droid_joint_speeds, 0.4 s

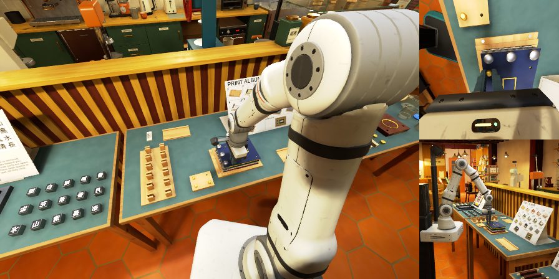R joints -19 15 132 -1 33 85, 413 122 69, 0 -1 -100, 91 42 0, 12. Torso joints 466. Base. Head 9 49. Camera 1 162 667, 65 10 -75, 16 -99 0

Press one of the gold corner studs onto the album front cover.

[0.00, 0.05, 0.01, 0.00, -0.06, 0.00, 1.00, 0.000, 0.000, 0.000, 0.000, 0.00, 0.00]
